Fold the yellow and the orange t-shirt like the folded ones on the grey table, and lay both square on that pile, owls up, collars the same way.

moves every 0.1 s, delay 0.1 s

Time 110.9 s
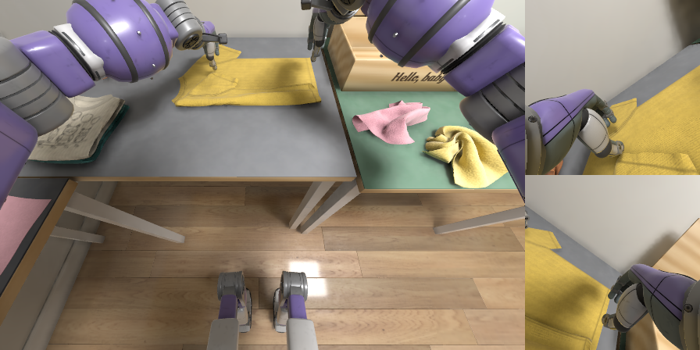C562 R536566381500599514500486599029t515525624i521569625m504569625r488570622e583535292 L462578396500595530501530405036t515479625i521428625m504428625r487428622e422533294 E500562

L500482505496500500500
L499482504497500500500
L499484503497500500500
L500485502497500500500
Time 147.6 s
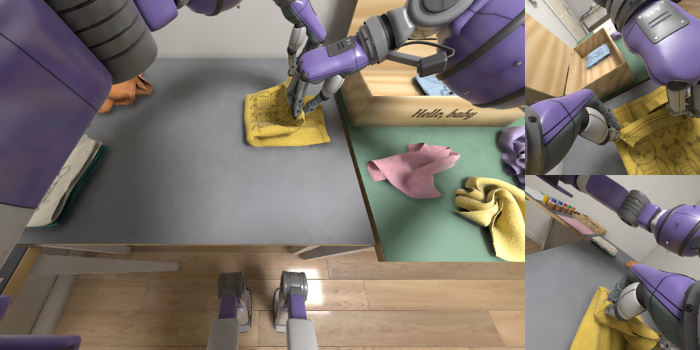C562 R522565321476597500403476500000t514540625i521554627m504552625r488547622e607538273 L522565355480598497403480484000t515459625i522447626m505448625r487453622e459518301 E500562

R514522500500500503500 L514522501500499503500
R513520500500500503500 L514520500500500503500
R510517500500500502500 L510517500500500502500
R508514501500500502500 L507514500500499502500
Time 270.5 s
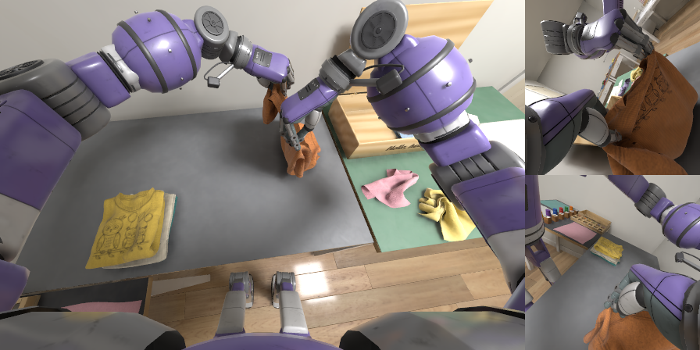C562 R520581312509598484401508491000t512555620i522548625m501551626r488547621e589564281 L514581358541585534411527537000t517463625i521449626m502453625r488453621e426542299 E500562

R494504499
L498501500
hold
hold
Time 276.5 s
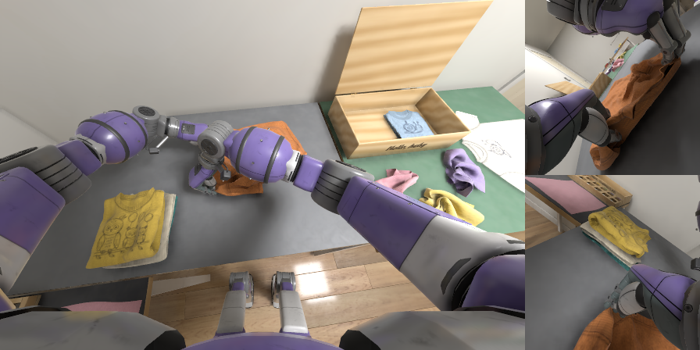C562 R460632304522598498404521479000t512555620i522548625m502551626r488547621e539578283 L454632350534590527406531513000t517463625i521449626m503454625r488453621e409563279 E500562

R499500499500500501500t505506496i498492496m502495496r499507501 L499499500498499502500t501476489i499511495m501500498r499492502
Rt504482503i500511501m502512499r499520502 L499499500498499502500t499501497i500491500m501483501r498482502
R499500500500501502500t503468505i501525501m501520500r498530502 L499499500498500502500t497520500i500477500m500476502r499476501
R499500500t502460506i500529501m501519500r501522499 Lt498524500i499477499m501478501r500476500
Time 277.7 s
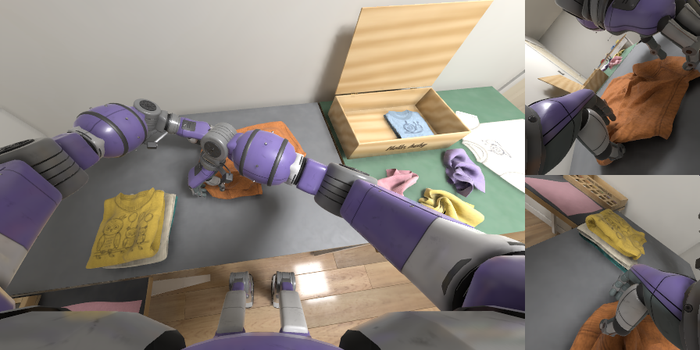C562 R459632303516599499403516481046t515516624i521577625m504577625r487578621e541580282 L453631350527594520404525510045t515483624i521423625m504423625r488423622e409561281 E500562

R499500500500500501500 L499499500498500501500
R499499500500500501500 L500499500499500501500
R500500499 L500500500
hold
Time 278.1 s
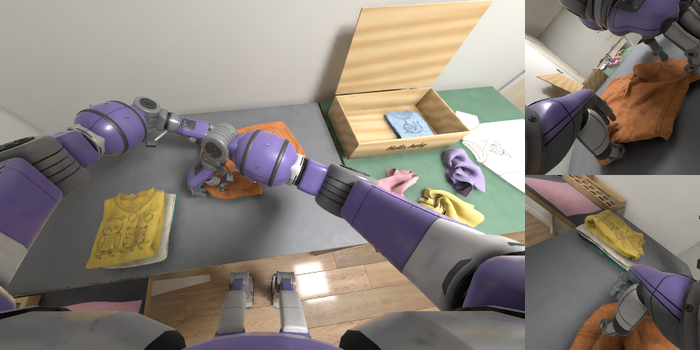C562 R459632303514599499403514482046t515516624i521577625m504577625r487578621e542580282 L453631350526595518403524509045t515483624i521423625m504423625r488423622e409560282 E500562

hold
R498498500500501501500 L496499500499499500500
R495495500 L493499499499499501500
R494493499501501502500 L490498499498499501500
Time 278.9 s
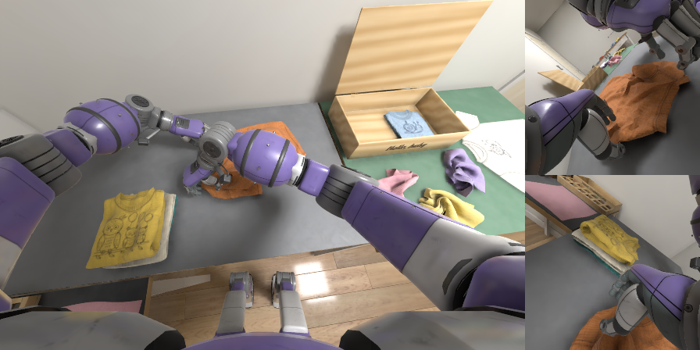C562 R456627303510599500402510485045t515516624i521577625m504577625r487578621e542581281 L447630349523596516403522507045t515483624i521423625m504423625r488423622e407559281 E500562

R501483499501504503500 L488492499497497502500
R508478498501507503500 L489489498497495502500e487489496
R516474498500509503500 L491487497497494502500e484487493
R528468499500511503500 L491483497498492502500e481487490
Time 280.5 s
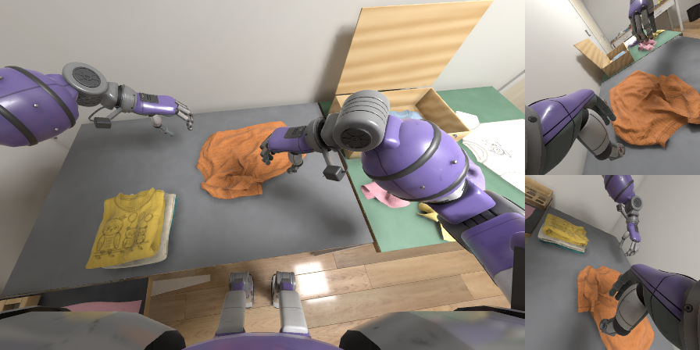C562 R514595307496600503413496549045t515516624i521577625m504577625r487578621e596575263 L434604345510599508409512460045t515483624i521423625m504423625r488423622e386540267 E500562

R547496509501512501500 L498491497498491501500
R545497509501512501500 L498492497498491500500
R543498509501511501500 L499493497498492500500
R540499509501510501500 L499494497498493500500
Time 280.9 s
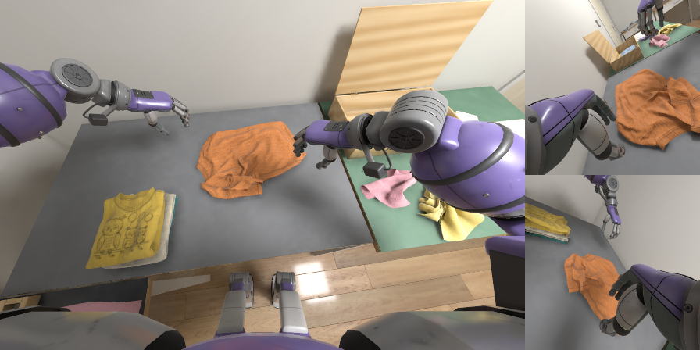C562 R535593311495600505424493564045t515516624i521577625m504577625r487578621e613563248 L433600343508600506416510447045t515483624i521423625m504423625r488423622e383536263 E500562

R536499509500509501500 L500495498499494500500
R532499508500508501500 L500496498499494500500
R527500507500506501500 L500497498499495500500e498494498
R516500504
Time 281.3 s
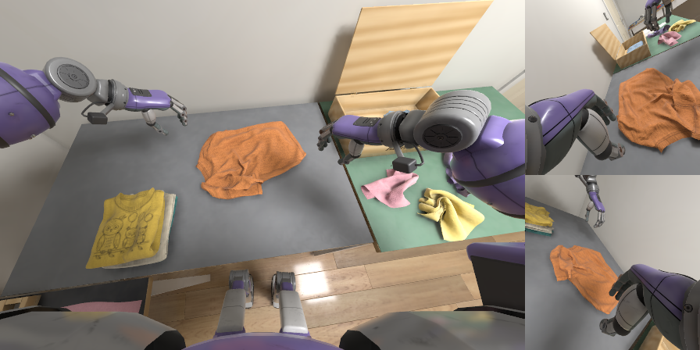C562 R547593314494600506431491572045t515516624i521577625m504577625r487578621e619555242 L433598342507600505420509440045t515483624i521423625m504423625r488423622e383535261 E500562

R506500501500501500500
hold
hold
hold
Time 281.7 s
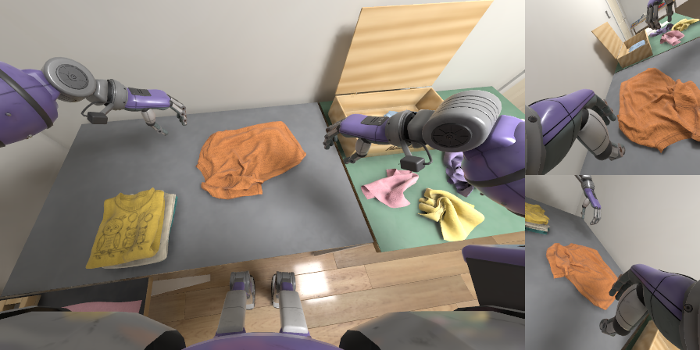C562 R550593315494600506432491573045t515516624i521577625m504577625r487578621e621552240 L433598342507600505421509439045t515483624i521423625m504423625r488423622e382534261 E500562

B497496503
B493490507
B487482511
B483475515
B479469518
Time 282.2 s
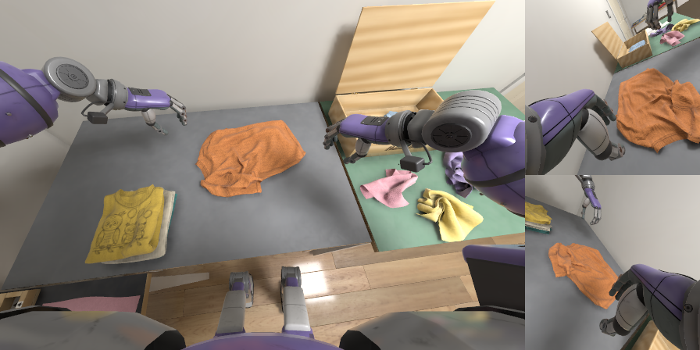C562 R550593315494600506432492573045t515516624i521577625m504577625r487578621e621552240 L433598342508600505421509439045t515483624i521423625m504423625r488423622e383534261 E500562

B477466520
B476465521
B476465521
B478468520
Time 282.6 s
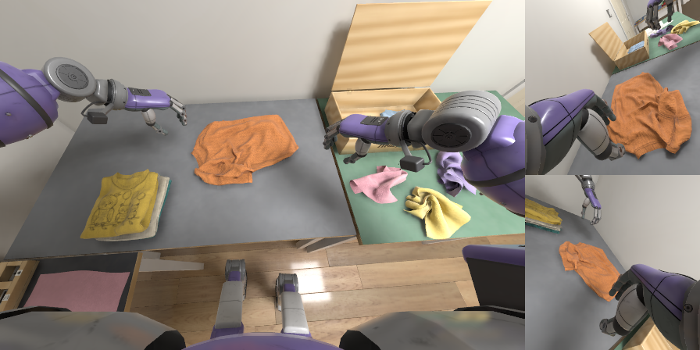C562 R550593315494600506432491573045t515516624i521577625m504577625r487578621e621552240 L433598342507600505421509439045t515483624i521423625m504423625r488423622e382534261 E500562

B480472518
R500500501 B485478514
B489484509
B494491505
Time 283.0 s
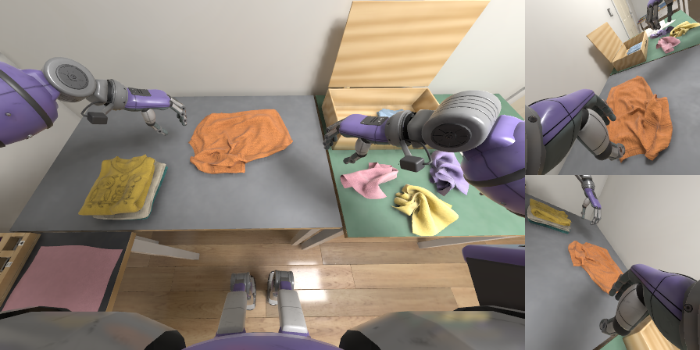C562 R550593315494600506432491573045t515516624i521577625m504577625r487578621e621552241 L433598342507600505421509439045t515483624i521423625m504423625r488423622e383534261 E500562

hold
hold
hold
hold
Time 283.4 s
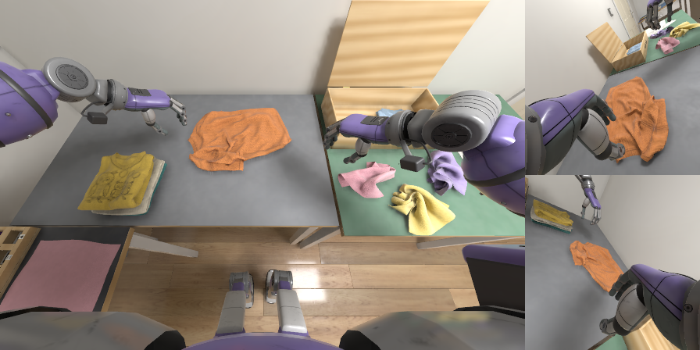C562 R550593315494600506432491573045t515516624i521577625m504577625r487578621e621552241 L433598342507600505421509439045t515483624i521423625m504423625r488423622e382534261 E500562

hold
R495503505500501500500t500503500i500497500m500497500r500497500 L507502499500498500500t500496500i500503500m500503500r500504500
R489507512500502500500t500504500i500496500m500495500r500495500 L513505498500497501500t500494500i500505500m500505500r500505500
R485511516499503499500t500504500i500496500m500495500 L518507497500496501500i500505500r500505500
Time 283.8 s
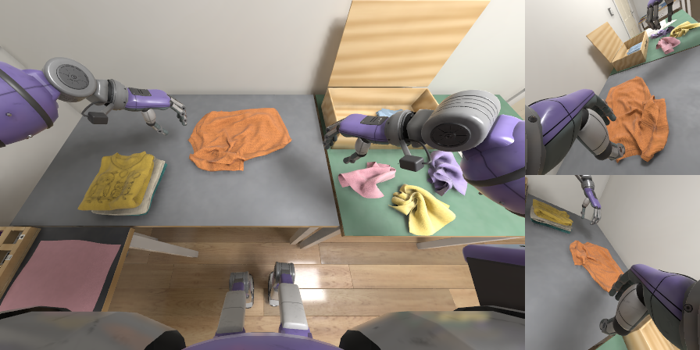C562 R550593316494600506433491573044t515517624i521576625m504576625r487577621e620554242 L434598342507600505422509439044t515483624i521424625m504424625r488423622e382534261 E500562

R483512518499503499500t500504500i500496500m500496500r500496500 L521508496500495502500t500496500i500505500m500505500r500505500
R481513520499504499500m500498500 L524510495500493502500t500496500i500504500m500504500
R479514522499504500500t500501500i500499500 L525510496500493501500t500494499i500504499m500501500
R478516523500505499500t500507499i500496499m500497499 L527511496500493501500t500499500i500501500m500501500
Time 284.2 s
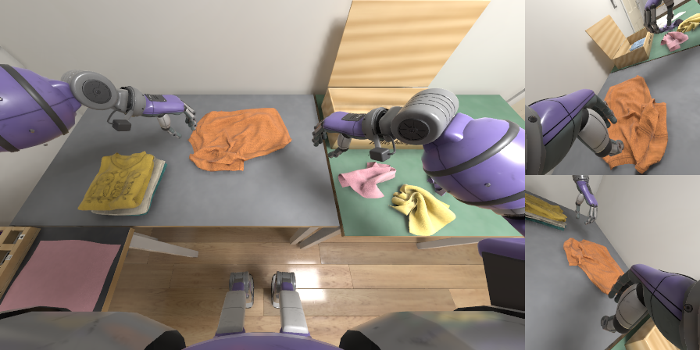C562 R542599324495600505437493577033t516522624i521570625m504570625r487571621e609567252 L444602340504600506427507432030t515476624i521431625m504431625r488430622e384535264 E500562

R478517523500505499500t499500500i500501500m500499500 L528512495499492502500t500496500i500503500m500501500
R477518524499505499500t500505500i500497500m500499500 L529514495500491502500t501490498i500506499m500504499
R478518523499505499500t500498501i500502501m500502501 L527514496500491502500t500501500i500499500m500501500
R478519522499506499500 L527514496500491502500
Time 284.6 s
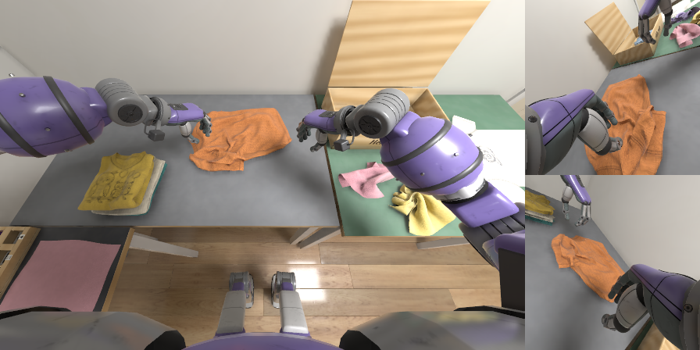C562 R534605332496600504441495581029t515525624i521569625m504569625r487571621e600574259 L454607339501600505434505425022t516470624i521435625m504432625r488431622e387537268 E500562

R479520522500506499500m500501500 L527515496500490502500
R481520520500506499500 L525516497500490502500e516516515
R482519518499506499500 L523516497500490502500
R484520516499506499500 L521516498500490502500
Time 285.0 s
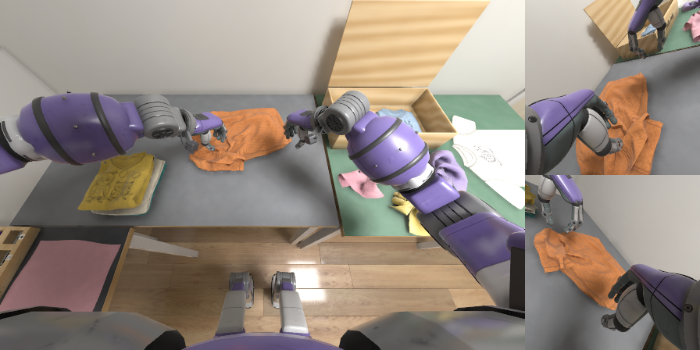C562 R525613341498600502448497585032t515523625i521570626m504570625r487571621e589580266 L464613337498600505445503417027t515474624i521432625m504432625r488431622e392544274 E500562

R486519515499506499500 L520517498500490502500
R487519512499506500500 L517517499500490503500
R490518510500506500500 L514517499500491503500
R492519507500505499500 L513517499500492502500
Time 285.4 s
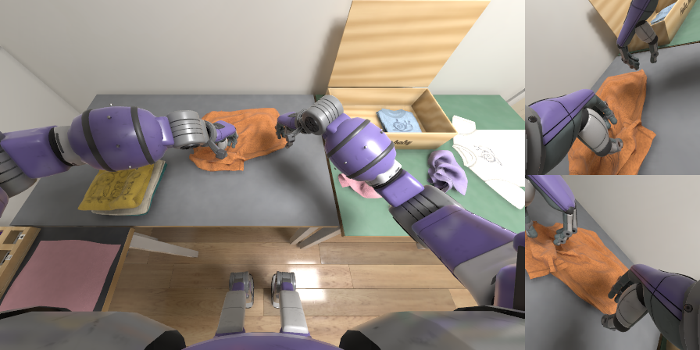C562 R519621348499600500456500590032t515523625i521571626m504570625r487571621e579583270 L472620336494600504457501410027t515474624i521432625m504432625r488431622e400552278 E500562

R493518505500503499500 L511516500500494502500
R494517504 L509516500500495502500
R495516504500501500500 L508515500501496502500
R496515504 L507515500501496502500
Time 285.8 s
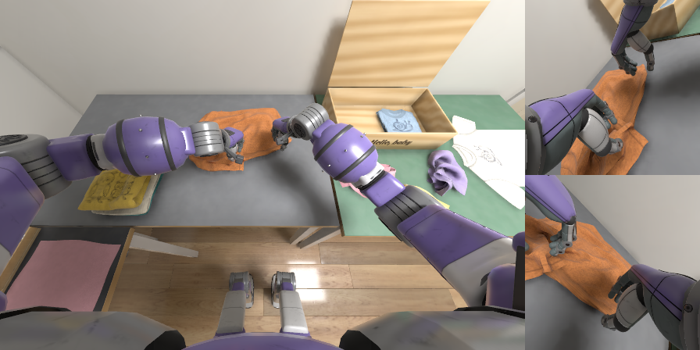C562 R516629350500600500460500592032t515523625i521571626m504570625r487571621e574585270 L477627336490599503466500406027t515474624i521432625m504432625r488431622e407558281 E500562

R496513503500501500500 L506514501501496502500e511507504
R498512502501501500500 L504513501500497501500
R499511501 L503510501500497501500
R499510500500501500500 L502510500500497501500
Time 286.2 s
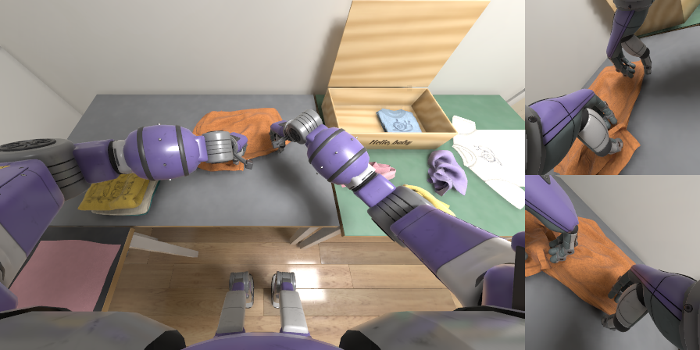C562 R515635351500600500462500592032t515523625i521571626m504570625r487571621e570586270 L479633337488599503471500404027t515474624i521432625m504432625r488431622e412562282 E500562

R499506501 L502508501501498501500
R500504501500501500500
R500502500 L500502500
hold
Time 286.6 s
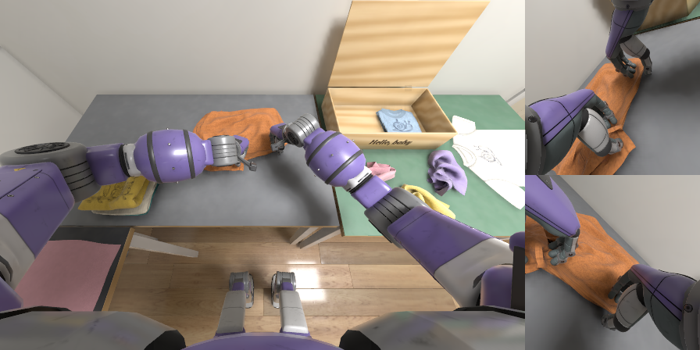C562 R514637352500600500462500593031t515523625i521570625m504570625r487571621e569587270 L480636337487599504474500403027t515474624i521432625m504432625r488431622e414564283 E500562

hold
Rm500501501
Ri501501500
Rm500502501
L500500501
hold
Ri500502501
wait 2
Rt500506500i500495500m500495500r500496500 Lt500496500i500504500m500504500r500505500
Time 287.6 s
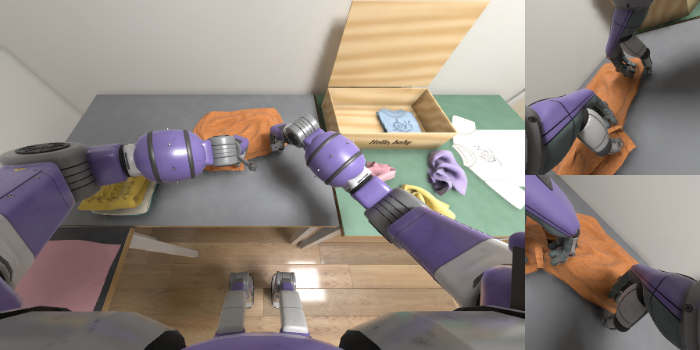C562 R514637352500600501463499593032t515523625i521570626m504570625r487571621e569587270 L480636337487599504474500404027t515474624i521432625m504432625r488431622e414564283 E500562

R500502500i500494500 L500500501
Rt500505500i500493500m500495500r500496500 Li500504500m500504500r500505500
Rt500505500i500493500m500495500r500496500 Lt500497500i500504500m500504500r500505500
Rt500504500i500493500m500495500r500496500 Lt500497500i500504500m500504500r500505500
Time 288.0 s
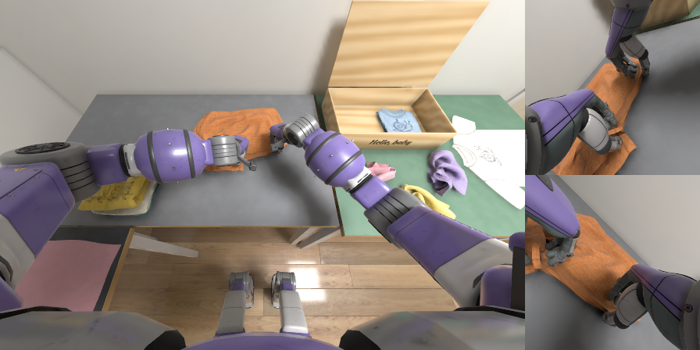C562 R514637352500600501463499593020t515529625i521564626m504564625r487567621e569587270 L480636337487599504474500404019t515470624i521436625m504437625r488436622e414564283 E500562

Rt500505500i500493499m500495500r500496500 Lt500497500i500505500m500504500r500505500
Rt500505500i500492499m500495500r500496500 Lt500497500i500505500m500504500r500505500
Rt499505500m500495500r500496500 Lt500497500i500505500m500505500r500505500
Rt499505500i500494500m500495500r500495500 Lt499497500i500505500m500505500r500506500
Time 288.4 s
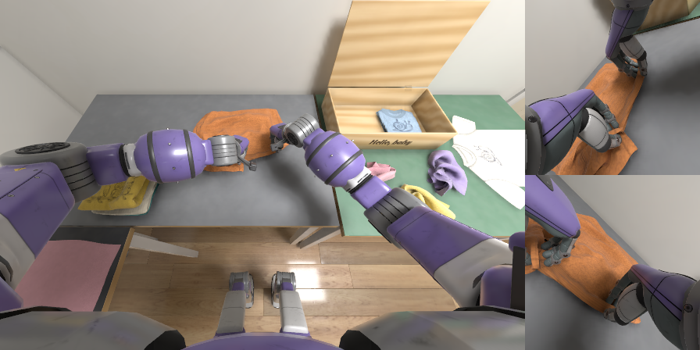C562 R514637352500600501463499593007t516535625i521556626m504558625r487561621e569587270 L480636337487599504474500404010t516467624i521442625m504442625r488443622e414564283 E500562

Rt500505500i500495500m500495500r500495500 Lt499496500i500505500m500505500r500506500
Rt500506500i500494499m500495500r500495500 Lt500496500i500505500m500505500r500506500
Rt500508499i500494498m500495500r500495500 Lt500496500i500506499m500505500r500506499
Rt500508499i499497499m500495500r500495500 Lt500496500i500506499m500505500
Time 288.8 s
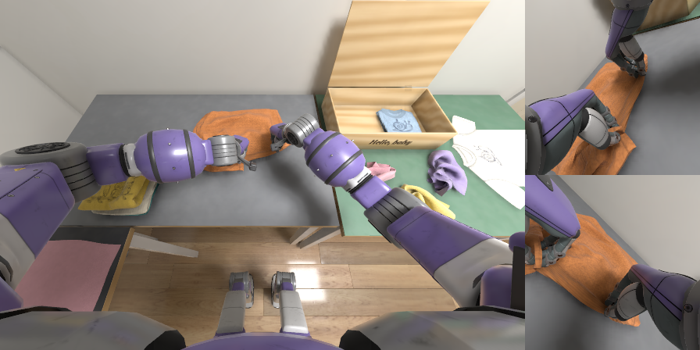C562 R514637352500600501463499593000t515538626i522552626m504552626r487555621e569587270 L480636337487599504474500404001t515463624i521447626m504448625r488450622e414564283 E500562

Rt501509497i499494498m500498499r500493500 Lt500494500m500505500r500502500
Rt502522492i498486495m501494497 Lt500497499i500502499m500502499
Rt504534484i498479491m501491495 Lt501483495i499510497m501506497
Rt505537481i497477489m501490494 Lt503471488i498517493m501510495
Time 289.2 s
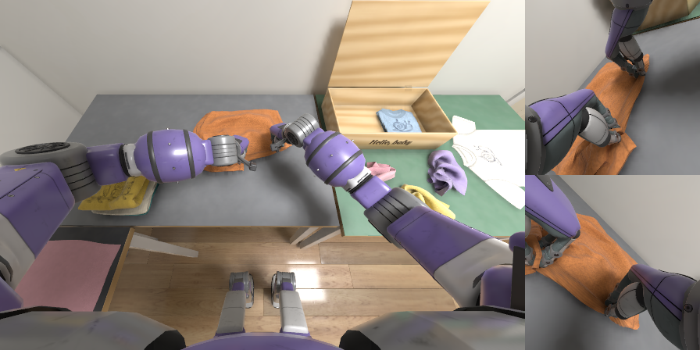C562 R514637352500600500463500593000t515538626i521552626m504550626r487548622e569587270 L480636337487599504474500404000t515463625i522449626m504451626r488453622e414564283 E500562

Lt504464483i497521490m501512494
R501502500
L500500501t505464482i499522489
R500502500
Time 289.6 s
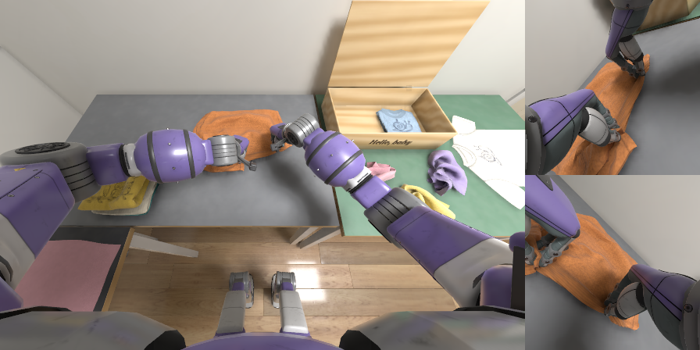C562 R514637352500600500463500593000t516539626i522552626m505550625r487547622e569587270 L480636337487599504474500404000t516462625i521449626m506452626r488453622e414564283 E500562

L500500501
R500502501
L500500501
hold
L500500501
R500502501
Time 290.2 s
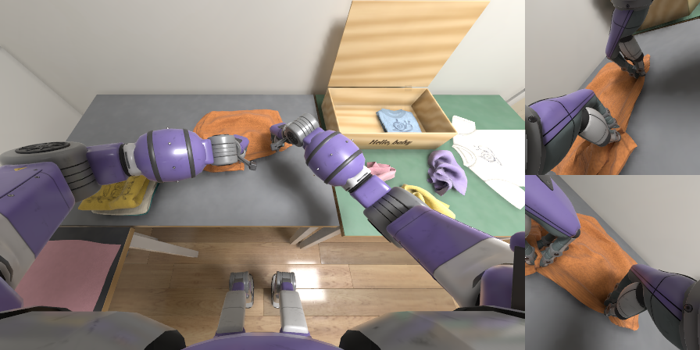C562 R514637352500600500463500593000t516539626i522551626m505550625r487547622e569587270 L480636338487599504474500404000t515462625i521449626m506452626r488453622e414564283 E500562

hold
hold
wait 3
R501499499 L499495501499499499500
R501496499500501500500 L497488501499499497500
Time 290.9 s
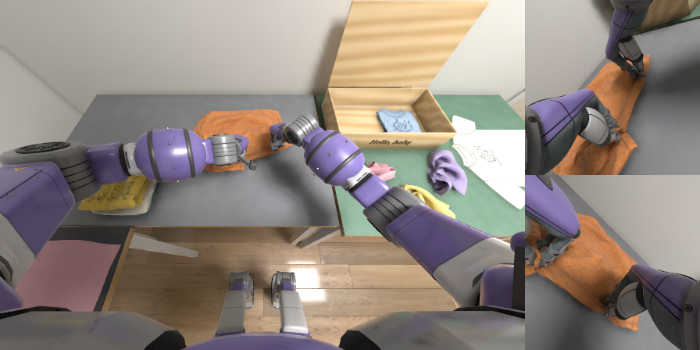C562 R514637353500600500463500593000t516539625i522551626m505550625r487547621e569586271 L480635338487599504474500404000t515462625i521449626m506452626r488453622e414564283 E500562

R502492500 L495481501499499495500
R502489500500501500500 L494478500499500494500
R502487500500502500500 L493475500498499494500
R502486499 L493474500498499493500e484484497
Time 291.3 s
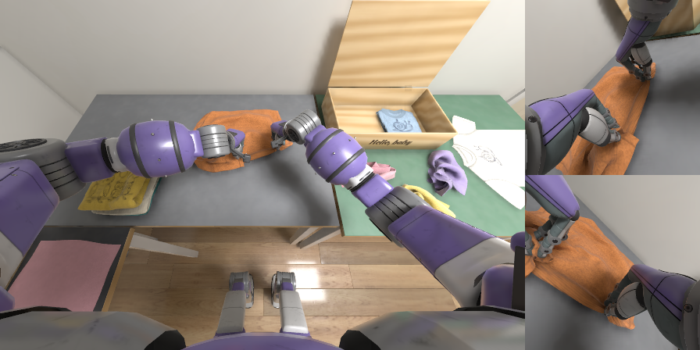C562 R515634352500600500464500593000t516539625i522552626m505550625r487547621e570586270 L478628338494600502475500403000t515462625i521449626m506452626r488453622e409561282 E500562

R503485500500502500500 L492471501499499492500
R503485500501502500500 L491470502500499492500
R503484501502503501500 L490469503500498492500
R503484501502503501500 L491469505500498492500
